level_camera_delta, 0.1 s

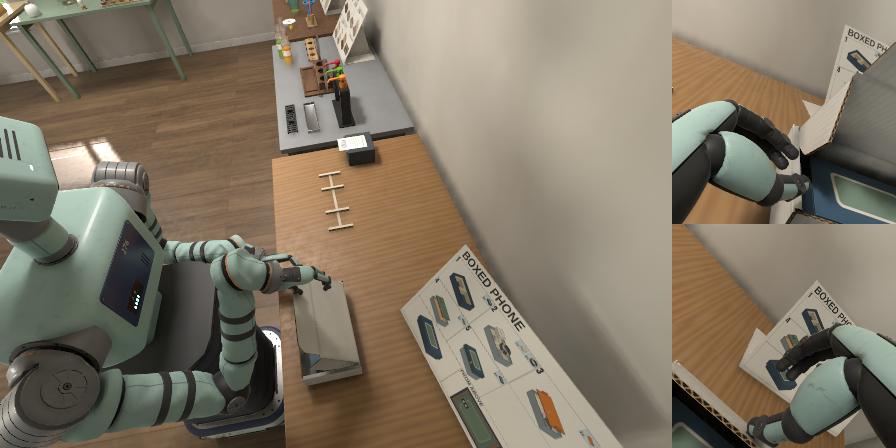R -117 669 325, 17 98 3, 97 -18 19, 48, tips 13 9 105, 18 69 105, 3 70 105. L -193 808 417, 54 37 -75, -81 0 -58, 16, tips 13 -25 105, 18 -54 105, 4 -54 105. Base. Camera 1692, -7 79 60, 100 9 0

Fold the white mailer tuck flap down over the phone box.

R498501500500500500501t500499500i500500500m500500500 L508502490500500500490t500494499i500504500m500504500 B500500500
